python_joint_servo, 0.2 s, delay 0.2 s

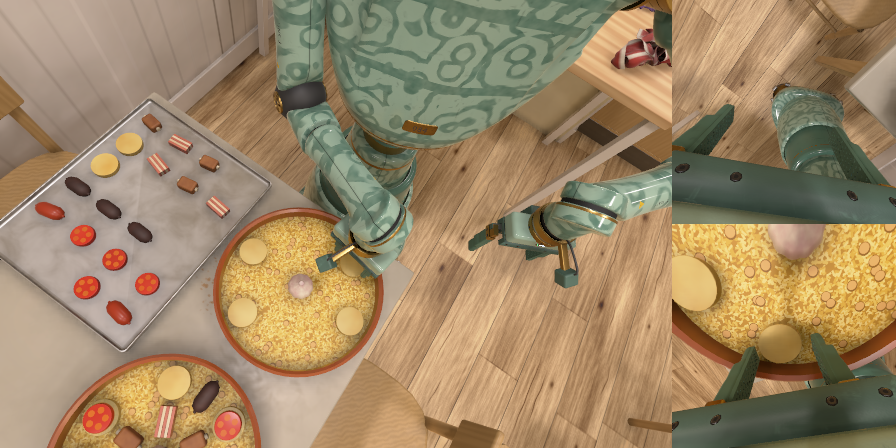R joints 11 -2 -32 101 130 137 17, 350 -63 829, 1 0 -100, -61 -80 -1, 61. L joints 32 52 -60 128 87 -114 103, 302 218 890, 0 -1 -100, 0 -100 1, 110. Torso joints 401. Base. Camera 554 -181 1518, -36 10 -93, -12 98 15
right.servo_j([0.192, -0.039, -0.551, 1.766, 2.262, 2.397, 0.303])
right.gripper.move(0.061)
left.servo_j([0.566, 0.902, -1.039, 2.240, 1.524, -1.990, 1.793])
left.gripper.move(0.110)
torso.move(0.401)
base.move(0.000, 0.000, 0.000)

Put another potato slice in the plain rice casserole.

right.servo_j([0.082, 0.221, -0.472, 2.057, 2.346, 2.541, 0.167])
left.servo_j([0.565, 0.903, -1.038, 2.240, 1.523, -1.989, 1.791])
